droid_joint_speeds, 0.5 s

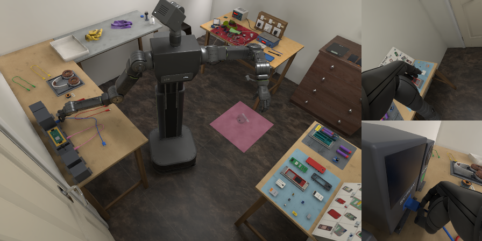R joints -6 29 83 58 -21 -52 86, 26 -798 29, 22 -39 -89, -87 -50 0, 0, tips 14 32 89, 16 45 91, 6 37 55, -8 35 48, -18 35 43. L joints -55 74 70 129 76 -72 25, 391 411 344, 0 0 -100, -100 0 0, 81, tips 13 10 103, 18 -89 104, 3 -90 105, -11 -90 102, -24 -88 86. Torso joints 819. Base. Camera 1082 -219 1213, -60 16 -79, 21 98 4

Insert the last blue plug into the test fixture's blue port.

[-0.02, -0.05, 0.02, 0.08, 0.02, -0.02, -0.03, 0.78, -0.003, -0.022, 0.003, -0.003, 0.024, 0.003, -0.002, 0.001, 0.008, 0.000, -0.002, 0.010, 0.000, -0.002, 0.011, 0.00, -0.01, 0.00, 0.00, 0.00, 0.00, -0.01, 0.00, 0.000, 0.000, 0.000, 0.000, 0.000, 0.000, 0.000, 0.000, 0.000, 0.000, 0.000, 0.000, 0.000, 0.000, 0.000, 0.000, 0.000, 0.000, -0.001]
